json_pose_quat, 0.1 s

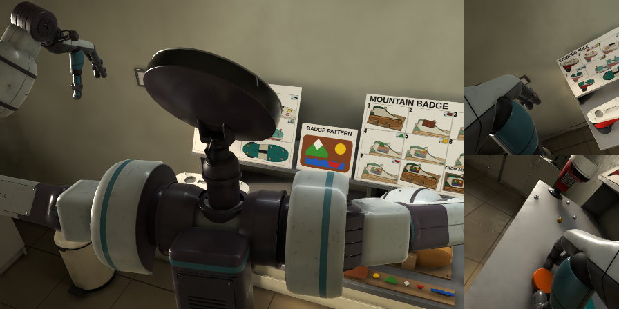R 527 -168 1, 0 0 -100, 33 94 0, 24, tips 24 27 133, 25 89 135, 9 54 93. L 454 521 681, 0 0 -100, -100 0 0, 119, tips 21 14 152, 30 -130 154, 6 -130 154. Base. Camera -634 -244 1216, 79 26 -56, 24 -96 -10
{"right": {"position": [0.527, -0.168, 0.001], "rotation": [0.002, 0.170, 0.986, -0.002], "gripper": 0.024, "thumb": [0.024, 0.027, 0.133], "index": [0.025, 0.089, 0.135], "middle": [0.009, 0.054, 0.093]}, "left": {"position": [0.454, 0.521, 0.681], "rotation": [0.001, 0.707, -0.707, 0.000], "gripper": 0.119, "thumb": [0.021, 0.014, 0.152], "index": [0.030, -0.130, 0.154], "middle": [0.006, -0.130, 0.154]}, "base": [0.000, 0.000, 0.000]}

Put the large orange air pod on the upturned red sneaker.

{"right": {"gripper": 0.020, "thumb": [0.024, 0.030, 0.133], "index": [0.025, 0.084, 0.135], "middle": [0.009, 0.055, 0.092]}, "left": {"position": [0.454, 0.521, 0.682]}}
